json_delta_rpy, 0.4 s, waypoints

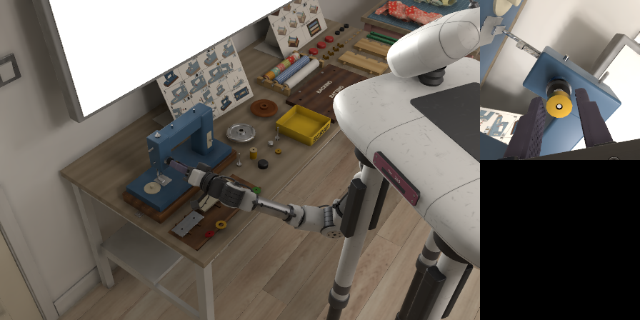R 663 458 175, 87 50 0, -37 63 68, 32. Base. Camera -520 745 1266, 69 -29 -66, -39 -92 0

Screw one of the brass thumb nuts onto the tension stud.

{"arm": {"position": {"x": 0.2, "y": -0.4, "z": -0.7}, "rotation": {"roll": -45.9, "pitch": -22.6, "yaw": 9.5}}}
